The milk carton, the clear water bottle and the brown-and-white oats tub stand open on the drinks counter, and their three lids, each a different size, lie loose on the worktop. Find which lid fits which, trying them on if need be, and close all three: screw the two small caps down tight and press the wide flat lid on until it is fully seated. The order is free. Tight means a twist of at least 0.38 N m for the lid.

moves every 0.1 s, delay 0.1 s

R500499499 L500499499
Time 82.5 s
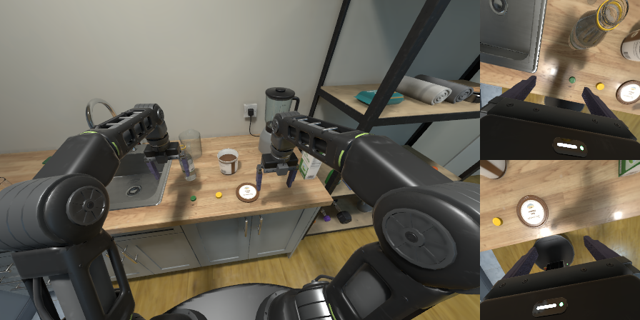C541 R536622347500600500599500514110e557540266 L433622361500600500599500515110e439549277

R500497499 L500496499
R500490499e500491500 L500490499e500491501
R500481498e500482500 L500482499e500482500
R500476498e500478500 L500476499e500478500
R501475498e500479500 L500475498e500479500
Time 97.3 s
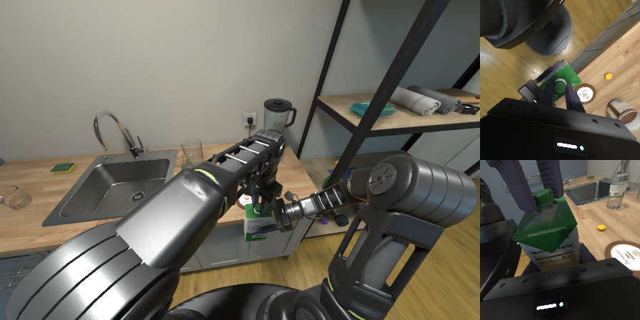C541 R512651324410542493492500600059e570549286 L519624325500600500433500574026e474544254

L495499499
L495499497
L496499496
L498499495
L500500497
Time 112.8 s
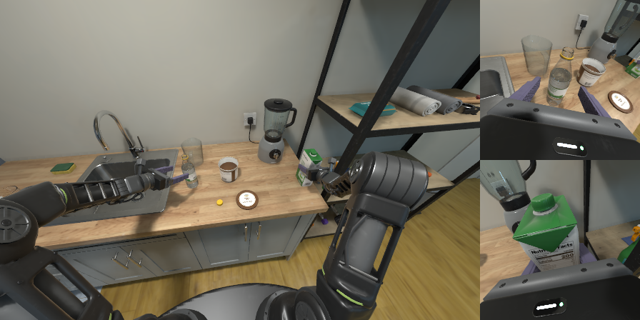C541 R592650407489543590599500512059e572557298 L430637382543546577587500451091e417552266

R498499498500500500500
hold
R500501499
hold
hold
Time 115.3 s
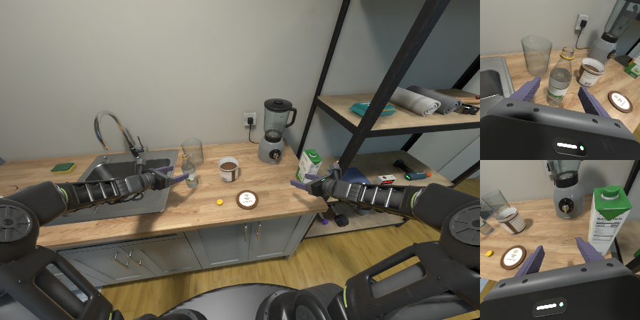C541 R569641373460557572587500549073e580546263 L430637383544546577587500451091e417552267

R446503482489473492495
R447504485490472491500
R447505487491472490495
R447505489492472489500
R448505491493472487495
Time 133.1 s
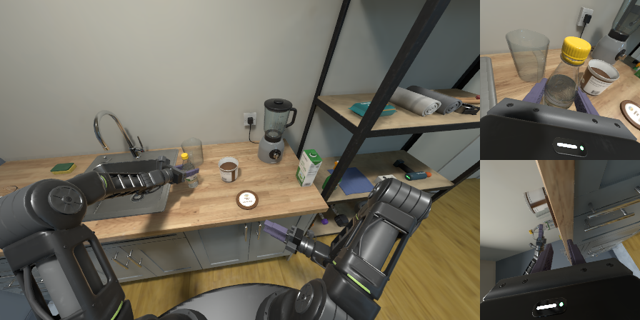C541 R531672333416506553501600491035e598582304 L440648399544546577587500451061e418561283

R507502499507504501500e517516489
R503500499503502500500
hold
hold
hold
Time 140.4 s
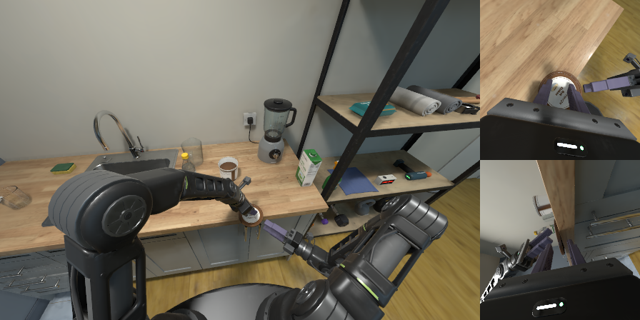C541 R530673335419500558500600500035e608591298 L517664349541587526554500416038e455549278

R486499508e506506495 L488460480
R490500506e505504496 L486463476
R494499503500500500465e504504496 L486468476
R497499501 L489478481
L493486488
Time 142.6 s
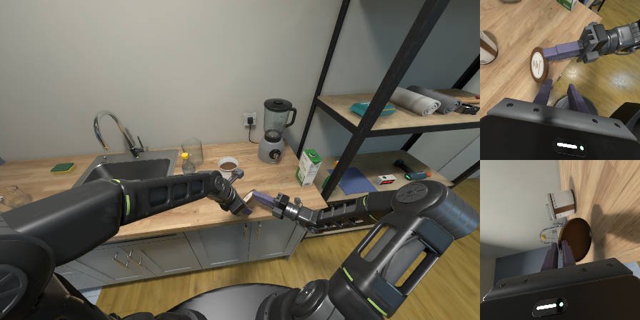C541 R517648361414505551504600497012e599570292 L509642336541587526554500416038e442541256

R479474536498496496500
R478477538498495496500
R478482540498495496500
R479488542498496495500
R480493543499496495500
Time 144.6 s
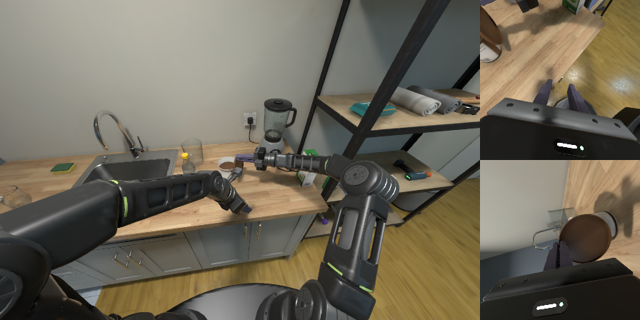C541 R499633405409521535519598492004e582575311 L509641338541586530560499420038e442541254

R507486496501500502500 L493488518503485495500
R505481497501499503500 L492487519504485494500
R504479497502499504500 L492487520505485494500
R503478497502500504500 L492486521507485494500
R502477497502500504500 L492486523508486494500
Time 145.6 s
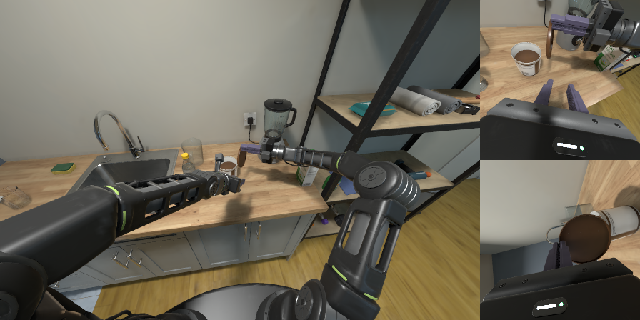C541 R504615403407509535509600496004e585570305 L501627363534565568591494459035e446540251

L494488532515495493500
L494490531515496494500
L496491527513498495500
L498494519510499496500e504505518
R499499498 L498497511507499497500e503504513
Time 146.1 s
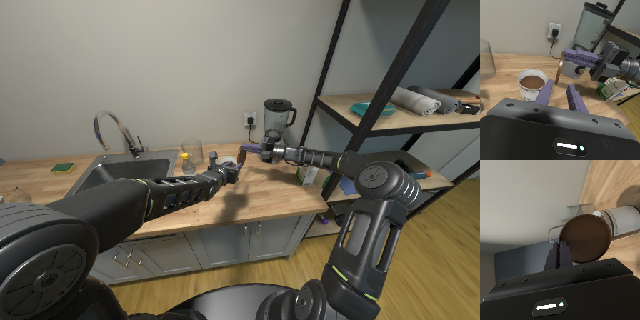C541 R504614403407508535508600497004e585570305 L498621380534541584594492466035e451541259

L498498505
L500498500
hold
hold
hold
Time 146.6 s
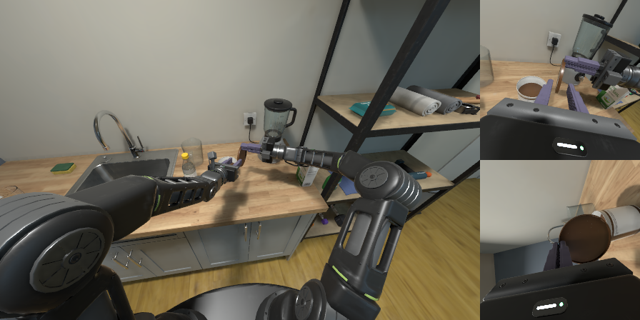C541 R504614403407508535508600497004e585570305 L498620384534535587594492466035e452542263

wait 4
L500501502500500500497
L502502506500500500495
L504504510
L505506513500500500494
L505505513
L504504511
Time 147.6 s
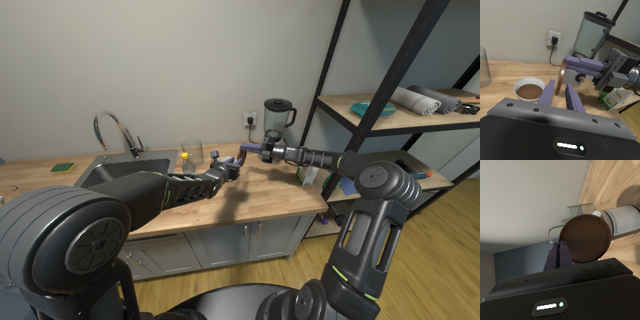C541 R504614403407508535508600497004e585570305 L500623388534536587594492466027e456544267

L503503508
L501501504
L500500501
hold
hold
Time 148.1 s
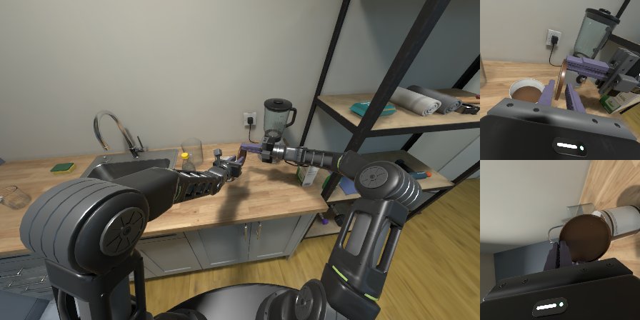C541 R504614403407508535508600497004e585570305 L501624393534536587594492466027e458546271

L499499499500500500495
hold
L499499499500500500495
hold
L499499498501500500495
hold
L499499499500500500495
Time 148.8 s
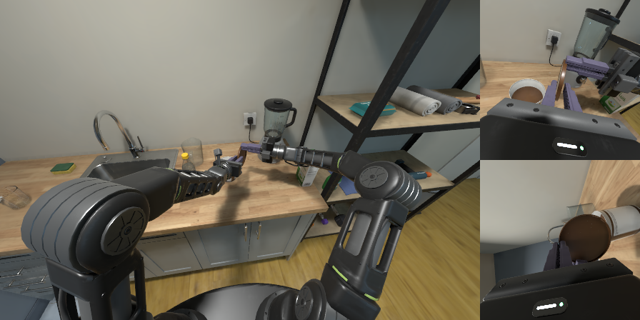C541 R504614403407508535508600497004e585570305 L501624393534535587594492466017e458546271

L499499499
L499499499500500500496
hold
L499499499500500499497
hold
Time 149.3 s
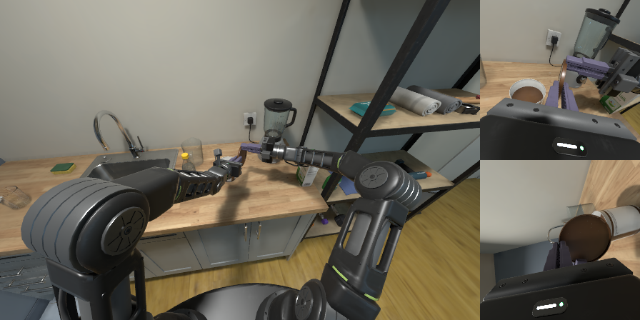C541 R504614403407508535508600497004e585570305 L501624393534535587594492466009e458546271

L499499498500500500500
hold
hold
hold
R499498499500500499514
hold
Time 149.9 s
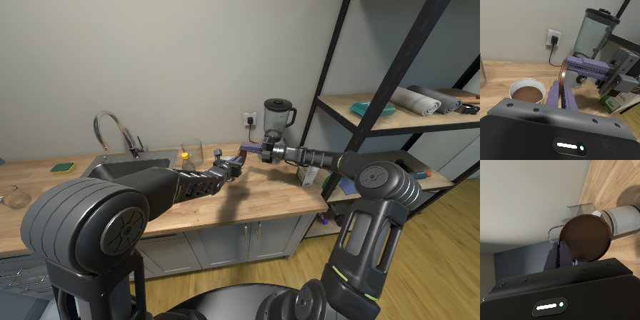C541 R504614402407508535508600497004e585570305 L501624393534536587594492466009e458546271

R499499499500500500500
R499499499
hold
hold
hold
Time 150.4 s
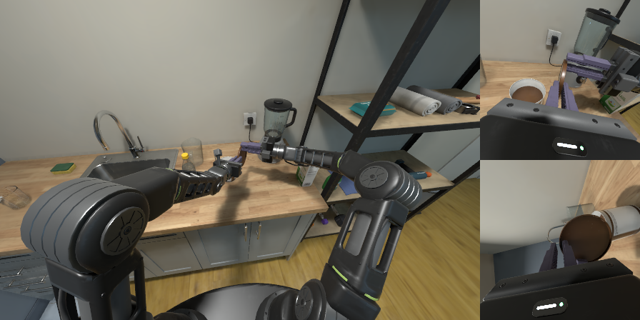C541 R504614403407509535508600497018e585569305 L501625392534536587594492466009e458546271

hold
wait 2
R505499496
R512497493500500500507
R520494488 L499499499501501502500
R526492483500500500521 L499498500503502504500
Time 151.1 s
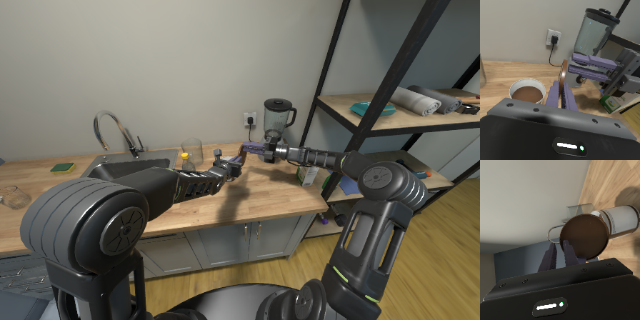C541 R508613401407509535508600497018e585569303 L501624392535536587594492466009e458546271

R528488479 L498498500504503507500
R528486477500499500523 L497498500506504510500
R522488480 L496498501507506513500
R515492486 L495498502507506514500
R507495493 L494498502508506515500
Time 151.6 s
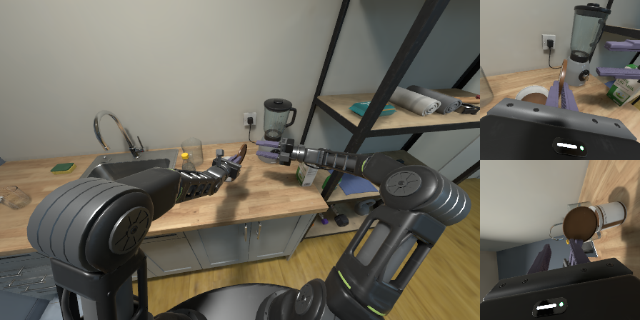C541 R522608391407509536508600497045e588562293 L500624394535534587590513459009e459546271

L494498502508506515500
L493498502508506515500
L492498502508506515500e509502501
L492499501508506515500e510502502
R499499498 L492499502508505514500e508502503
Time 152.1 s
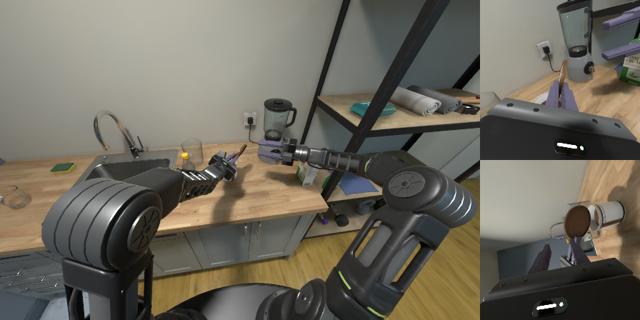C541 R523607390407509535508600496045e588561291 L497623395536531588576544453009e463547272

L492500502508505514500
L491500502509505515500
L490500502509505515500
L490501502508505515500
L490502503508505515500
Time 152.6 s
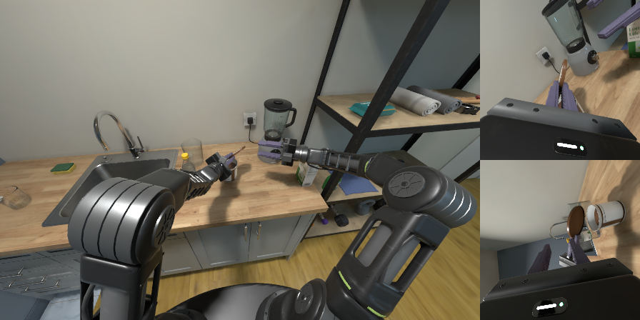C541 R523607390407509535508600496045e588561292 L492624397537527589555570455009e467548273

L490503502508505515500
L489504502508504515500
L489504502509504515500
L490505502509505514500
L490507501508504514500
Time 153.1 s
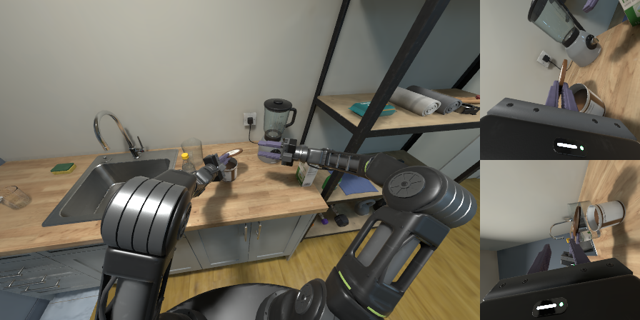C541 R523607390407509535508600496045e588561291 L487626399537524589528589464009e471551276

L490509501508504515500
L491510501509504515500
L492510501508504514500e516515511
L493509500507503512500
L496507499505502509500
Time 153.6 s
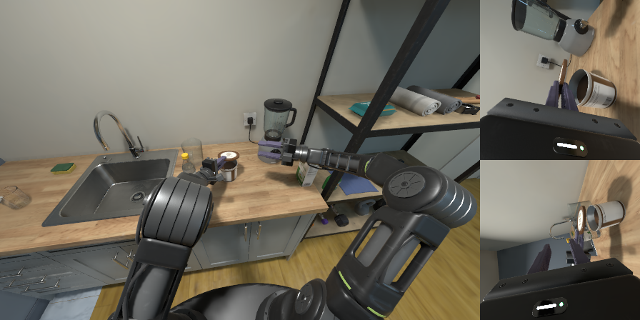C541 R523607390407509535508600496045e588561291 L483632400538522590499597477009e478557282

L496505499503501505500
hold
hold
L500499499500500500500
hold
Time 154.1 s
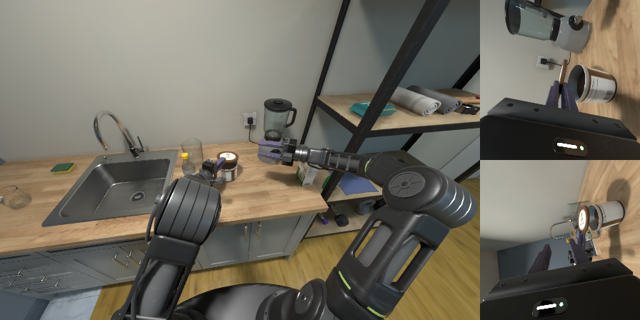C541 R523607390407509535508600496045e588561291 L482634400538521590492598481009e481560284

L499500499
L498504499
L498508499
L498511500
L499513501
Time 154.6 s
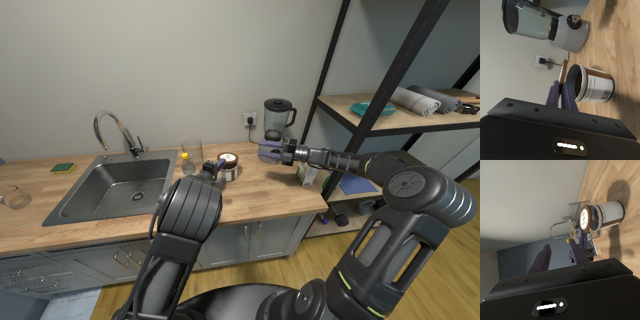C541 R523607390407509535508600496045e588561291 L482637400538521590492598481009e481562285

L499512500
L499507499
L499504498
L499502498
L498500497
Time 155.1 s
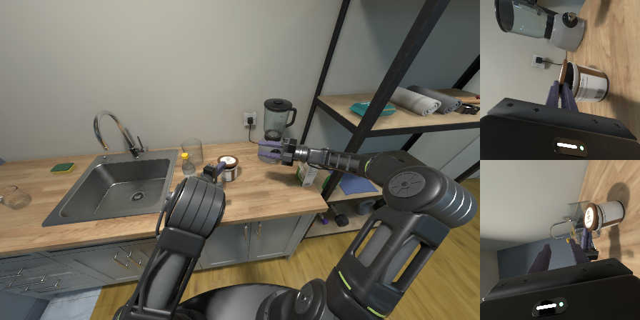C541 R523607390407509535508600496045e588561291 L481642401538521590492598481009e482565288

L498499496
L498499495
L498499495
L498499497
hold
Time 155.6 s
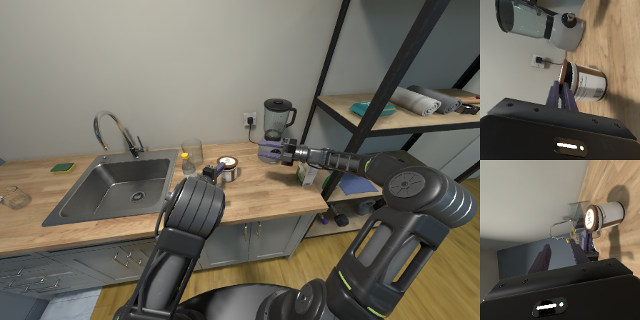C541 R523607390407509535508600496045e588561291 L481642399538521590492598481009e482565288

hold
L499499499500500500505
hold
hold
hold
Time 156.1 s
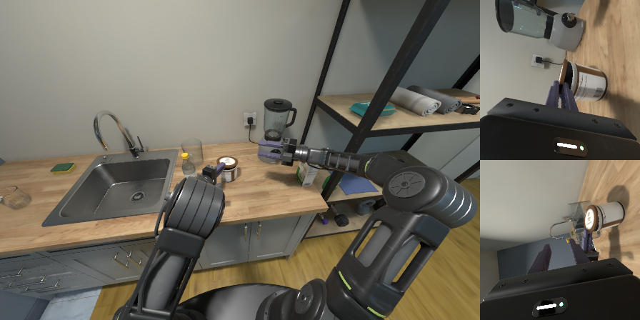C541 R523607390407509535508600496045e588561291 L481642399538521590492598480011e482565288

hold
hold
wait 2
L499499495498500501500
L498499492495500503503
L498498493492500504500
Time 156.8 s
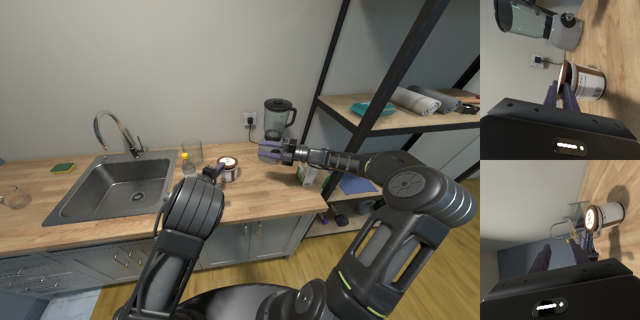C541 R523607390407509535508600496045e588561291 L481642398538524589491597478014e482564287

L498498495490500504500
L498499497489500504500
L499501497490500504500
L498504497494500503500e499497497
L497506497e503503502
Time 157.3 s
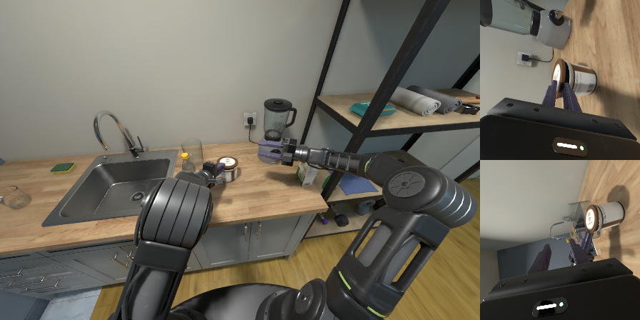C541 R523607390407509535508600496045e588561291 L480642397536541584484591462017e478557281

L498507498
L498506497
L498503495
L497501493
L497497493498500500500
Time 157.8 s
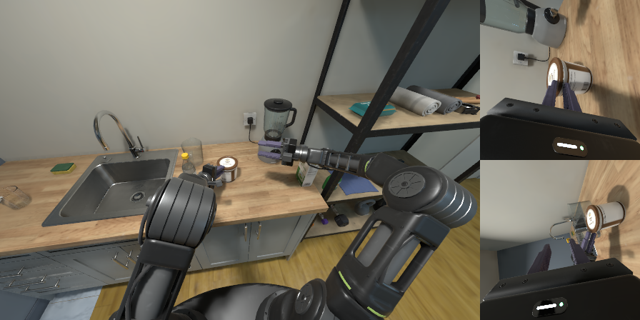C541 R523607390407509535508600496045e588561291 L479645395535543583483590461017e480558282

L498493495496500501497
L500488498493500503500
L502486503491500504500
L504488512491500504500
L507492521493500503500e494503509
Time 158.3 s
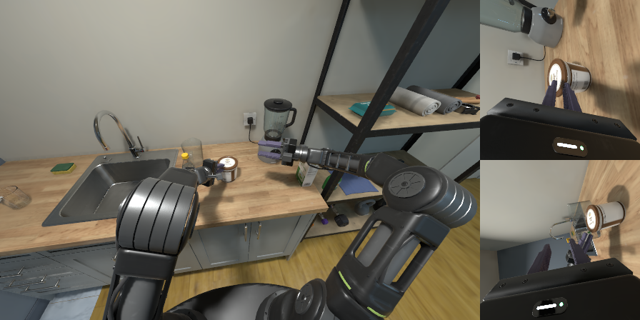C541 R523607390407509535508600497045e588561292 L480641395533553578479585451015e474553277

L510498526497500501496
L511502527
L509502521500500500497
L506501513
L503499506501500500497
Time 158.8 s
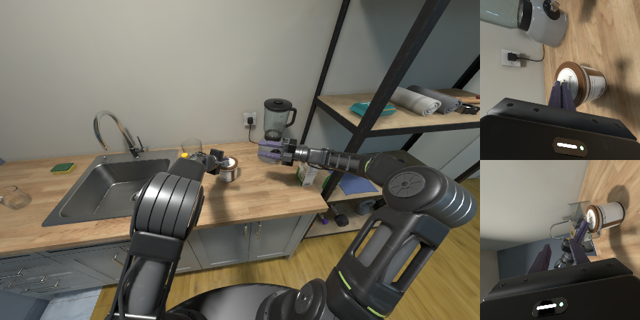C541 R523607390407509535508600496045e588561291 L485641408532558575478582447002e474558284

hold
hold
L499500498
hold
hold
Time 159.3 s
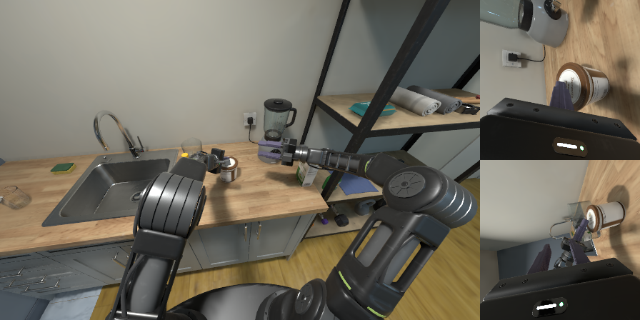C541 R523607390407509535508600496045e588561291 L485641409532557575478582447000e475559286

L499502499
L499505499
L499507499
L499507499
L499506498
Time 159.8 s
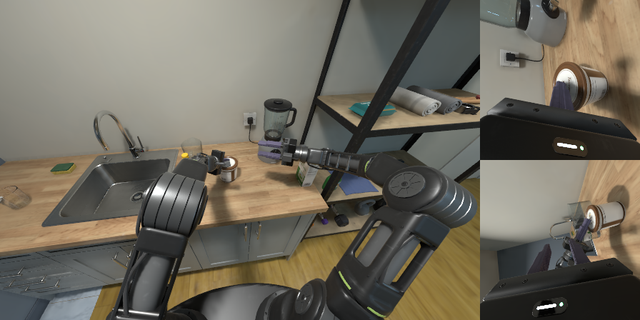C541 R523607390407509535508600496045e588561291 L485643410532557576478582447000e475560287

L499508498
L499509499
L498509499
L498510499
L498511499
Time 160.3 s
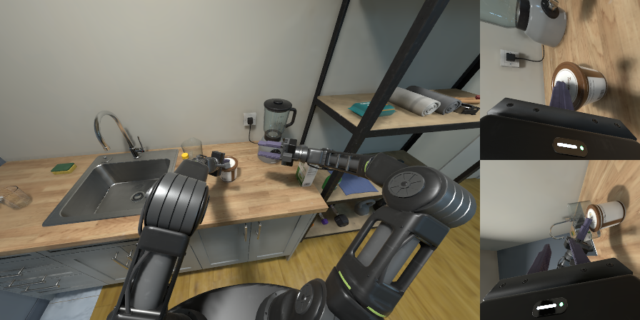C541 R523607390407509535508600497045e588561292 L485644410533556576478583449000e476561288

hold
hold
L498506499
L498502499
L498494498
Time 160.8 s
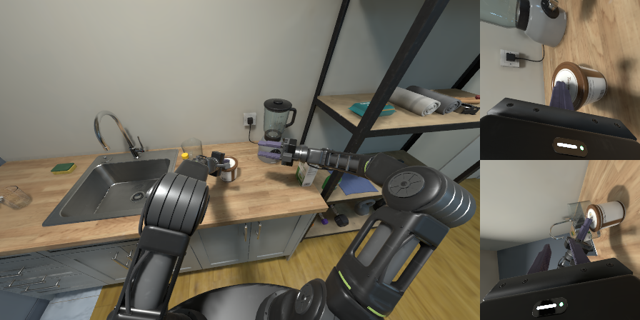C541 R523607390407509535508600497045e588561292 L485644410533556576478583448000e476561288

L498486496498500500510
L496480490499500500500e496489488
L492480483500500500525
L490482477
L488483474500500500535
